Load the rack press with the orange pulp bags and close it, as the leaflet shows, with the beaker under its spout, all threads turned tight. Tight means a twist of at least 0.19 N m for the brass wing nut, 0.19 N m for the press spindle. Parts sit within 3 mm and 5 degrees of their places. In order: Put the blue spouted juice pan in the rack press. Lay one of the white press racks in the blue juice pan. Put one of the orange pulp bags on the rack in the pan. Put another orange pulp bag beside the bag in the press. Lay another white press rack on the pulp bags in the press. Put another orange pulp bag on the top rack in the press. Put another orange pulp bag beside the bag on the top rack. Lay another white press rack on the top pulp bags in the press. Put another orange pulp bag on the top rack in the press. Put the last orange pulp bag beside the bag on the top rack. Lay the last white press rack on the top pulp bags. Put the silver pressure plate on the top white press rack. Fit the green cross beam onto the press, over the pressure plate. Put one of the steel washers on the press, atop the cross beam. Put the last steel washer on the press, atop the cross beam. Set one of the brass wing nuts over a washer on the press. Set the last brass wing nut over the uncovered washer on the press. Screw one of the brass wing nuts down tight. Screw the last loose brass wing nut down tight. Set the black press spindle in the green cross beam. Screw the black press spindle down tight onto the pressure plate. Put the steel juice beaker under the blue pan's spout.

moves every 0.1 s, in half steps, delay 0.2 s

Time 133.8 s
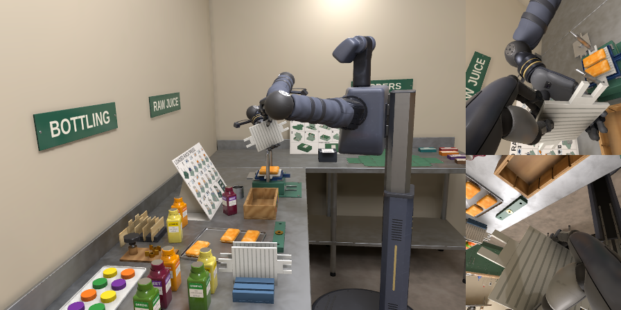C512 R527566645507489401537593492096t515483620i521613619m504603625r487611619l473612597e582550739 L530553648470595504520510403000t515462624i525447626m506446625r490457556l478458551e531526546

Rt498507501m500494501r500499501 Lt500503500i501497500m501497500
Lt501503500i501496500m501496500
Lt501507500i500490500m500492500r500502504l500501504
Rt498506501r500496501 Lt501507500i499492500m500493500r500501504l500501503
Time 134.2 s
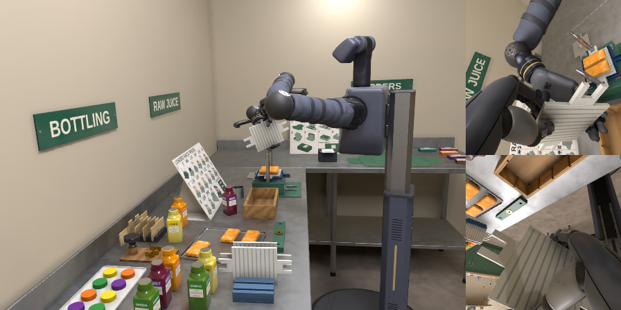C512 R527566645507489401537593492096t515483620i521613619m504603625r487611619l473612596e582550739 L530553649470595504520510403007t515466625i526445626m506444625r490457556l478458551e531526546

Lt500503500i498494500r500502507l501502506
L500500500l501501503
Rr499499501 L502496501m500499500r500500504l500500503
L509476499r500500502l500500502
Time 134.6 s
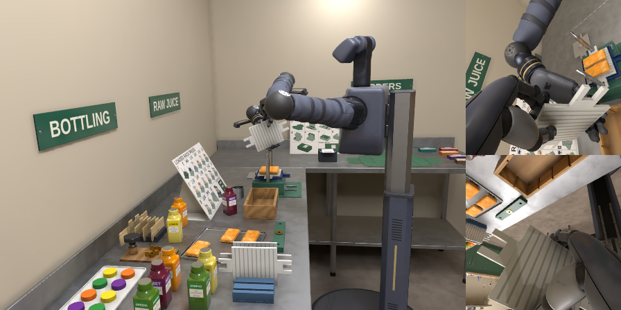C512 R527566645507489401537592492096t515483620i521613619m504603625r488610619l473612597e582550739 L531553649470595504520510403021t516472625i524436626m506436625r490459561l478460556e531526546

L512452495r500500502
Rt497505501r500496501l499500500 L498444485499494498500r500500502
R503498503502498501500 L478448470498486493500r500500502l501500501
R513496519511488504500 L452464452500478487500
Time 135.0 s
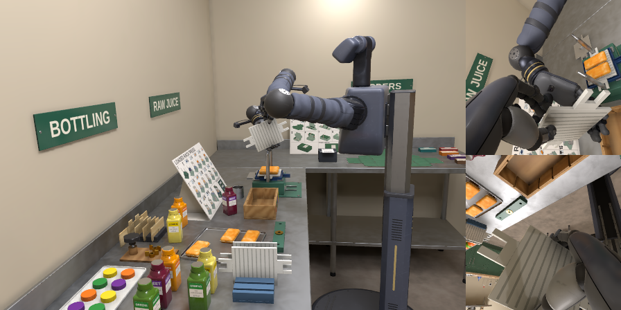C512 R527566645507489401537592492096t515483620i521613619m504603625r487611619l473612597e582550739 L532548648470595504520511403020t515471625i524436626m506436625r490459564l478460558e531524547

R526492533524478505500r500499501l500499501 L431480437500472485500l501500501
R531488541529472507500 L425498429500468485500
R533488542531470509500 L427514430502468486500
R535488542529468509500r500496502l500500499 L432534435502468486500e532526457
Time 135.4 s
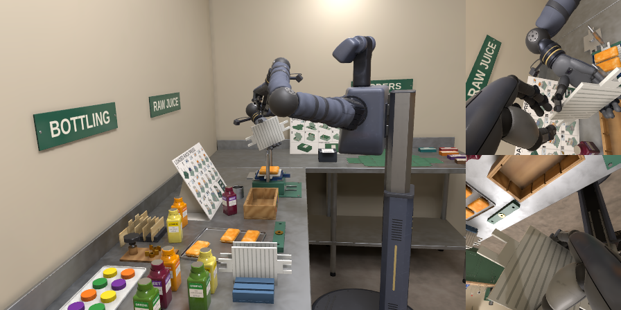C512 R531566650517500402535594506096t515482619i521613619m504603625r487610619l472612597e582543739 L521540637479598499538508408020t515471625i524436626m506436625r490459566l479461559e536526539

R533490542528468511500 L436550443502470486500e530524463
R531490541527468514500 L435562451504470487500
R531490541526470516500r500495502l500498502 L435568459504470487500
R529494542526470516500e510454503 L433570465504470487500
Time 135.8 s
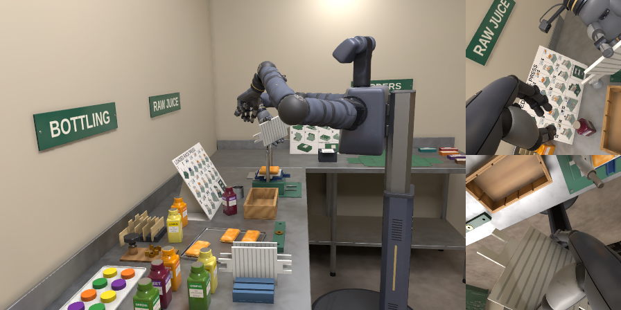C512 R539564659538523410523592533096t515482619i521613619m504603626r487610620l472611596e582534739 L507549623490599497559504419020t515471625i524436626m506436625r490459566l479461559e542532531

R528494544526470518500 L437566473505472489500
R524496545523470520500 L461542484504482495500
R522498544521470521500 L487514494
R522502544521468521500 L500500500
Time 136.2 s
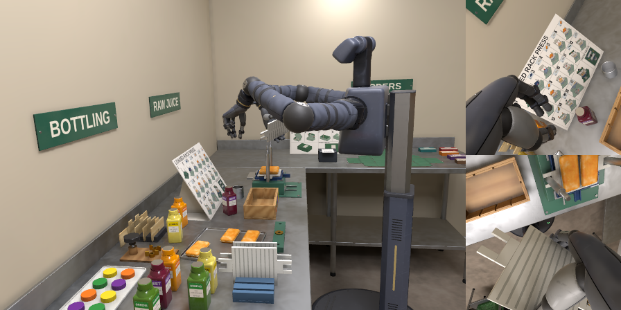C512 R546564669552545427501585553096t515482619i521612620m504602626r487610620l472610598e585525740 L493563616500600500575500433020t515471625i524436626m506436625r490459566l479461559e544536529

R518504545520470523500e523460513
R513506546518470524500e529454515
R509506547517470526500e532464520
R504508547515470527500
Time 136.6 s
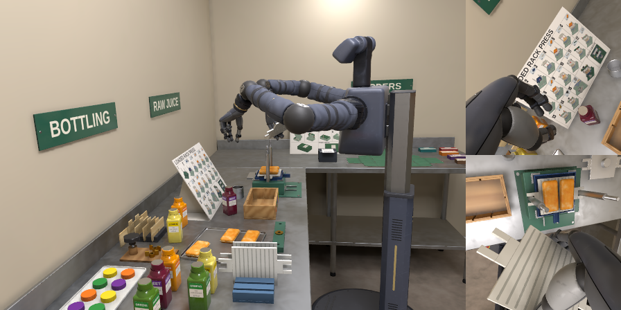C512 R550565678557561445479576562096t515482619i521612620m504602626r487610620l472610598e588520743 L493564616500600500575500434020t515471625i524436626m506436625r490459566l479461559e544536529

R499510546512470529500
R494512546512470529500
R490512545510470528500
R485516543508470530500
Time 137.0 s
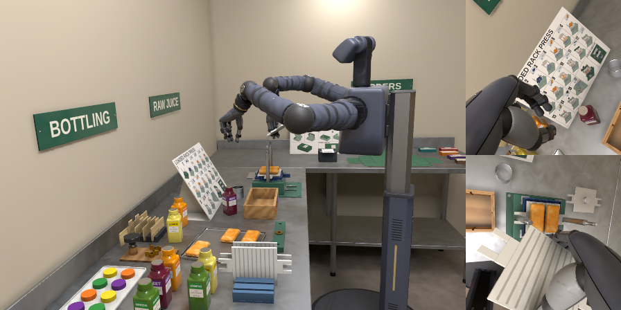C512 R550568690552579468447560560096t515482619i521612620m504602626r487610620l472610598e596515749 L493564616500600500575500434020t515471625i524436626m506436625r490459566l479461559e544536529

R481520542506470529500
R478522539503470530500e533530535
R476524539503470530500
R474528536501472532500
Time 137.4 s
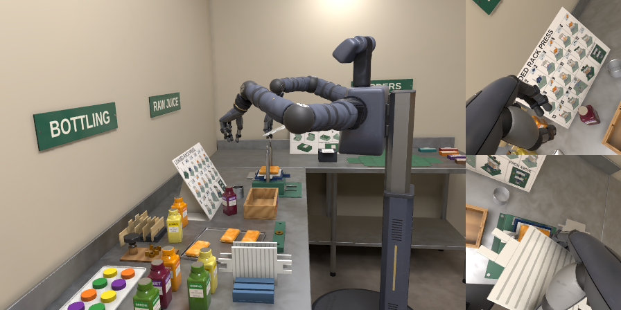C512 R546572700539590483423542548096t515482619i521612620m504602626r487610620l472610598e603519756 L493564616500600500575500434020t515471625i524436626m506436625r490459566l479461559e544536529

R474532532499472531500
R474534530497470530500
R477534528496472528500
R486522519497484518500
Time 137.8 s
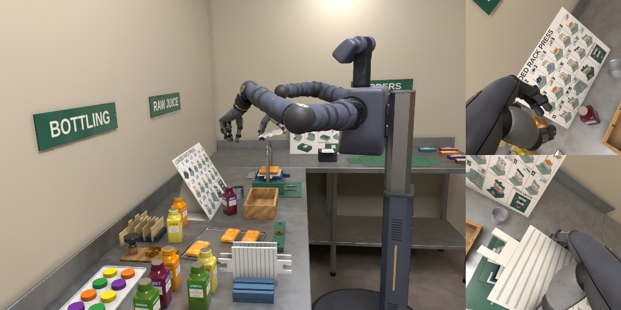C512 R540579708521597490407523529096t515482619i521612620m504602626r487610620l472610598e612527764 L493564616500600500575500434020t515471625i524436626m506436625r490459566l479461559e544536529

hold
R498498499499500502500
hold
R501502498
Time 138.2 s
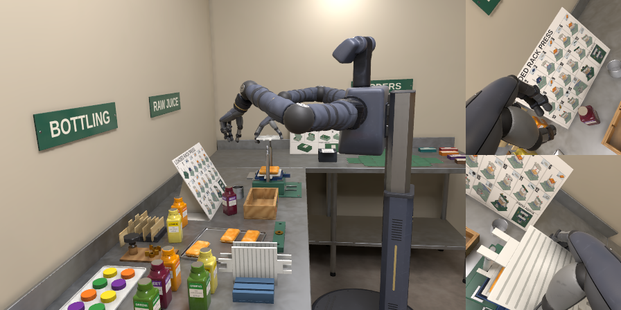C512 R537583711511599490403513519096t515482619i521612620m504602626r487610620l472610598e616531766 L493564616500600500575500434020t515471625i524436626m506436625r490459566l479461559e544536529

R501514498504500499500
R499528498507500498500
R497540497507500498500
R499548498
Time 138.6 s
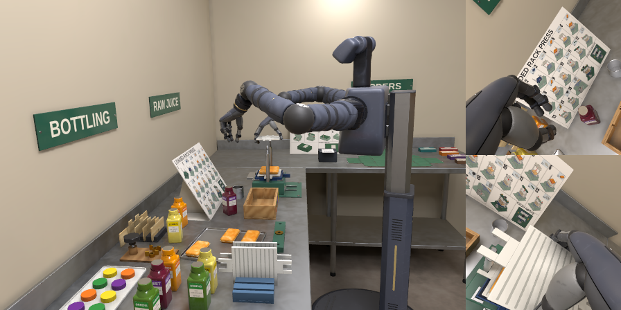C512 R537585711511599492403512519096t515482619i521612620m504602626r487610620l472610598e614532766 L493564616500600500575500434020t515471625i524436626m506436625r490459566l479461559e544536529

R501550498502500499500e492514498
R502548501
R500538500
R500528500
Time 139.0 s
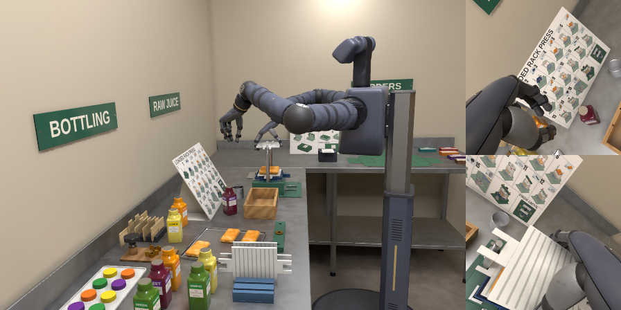C512 R536595710512599495403513519096t515482619i521612620m504602626r487610620l472610598e612535765 L493564616500600500575500434020t515471625i524436626m506436625r490459566l479461559e544536529

R500522500
R500520500
R502514501
hold
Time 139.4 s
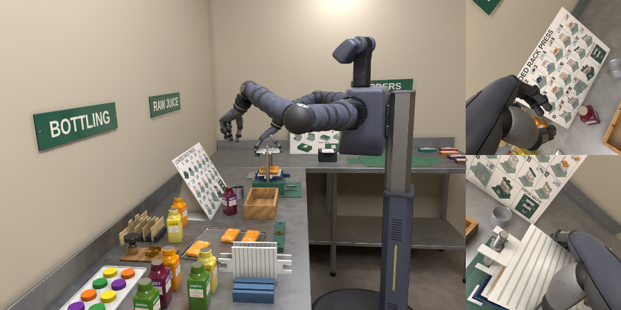C512 R536601710512599495403513519096t515482619i521612620m504602626r487609620l472610599e612538765 L493564616500600500575500434020t515471625i524436626m506436625r490459566l479461559e544536529

hold
hold
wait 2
R499498498
hold
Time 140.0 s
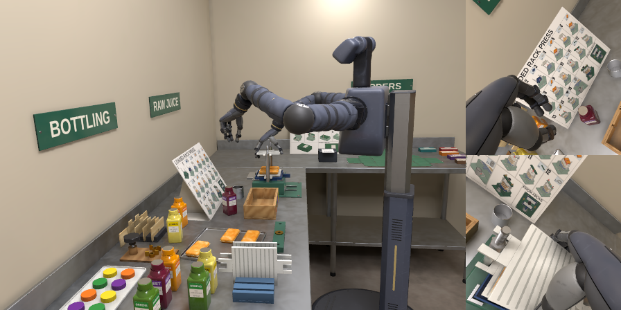C512 R536602711512599495403513520096t515482619i521612620m504602626r487609620l472609599e612539765 L493564616500600500575500434020t515471625i524436626m506436625r490459566l479461559e544536529

hold
R501498498
hold
R501502498
R501524498504500499500
R501548498506500500500
R501560498507500498500
